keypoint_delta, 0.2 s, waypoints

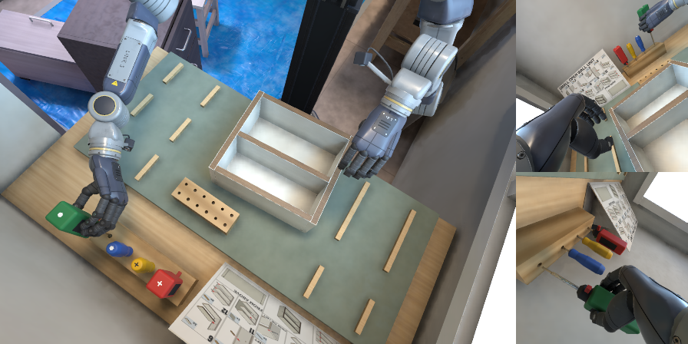R -309 625 116, -61 21 -77, 79 6 -61, 36, tips 15 19 124, 21 71 126, 4 70 126, -12 70 122, -28 68 109. L 243 583 257, -8 99 -15, 52 17 83, 33, tips 15 -22 124, 21 -71 125, 4 -71 125, -12 -71 122, -27 -73 109. Base. Camera 840, 7 93 35, 100 -7 0

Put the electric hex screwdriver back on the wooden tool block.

R500500500512501491488499509t497532490i500484497m501489496r500496499l500498500 L500500500502500504498499497t500500500i499501500m500500500r500500500l499500499 B500500500
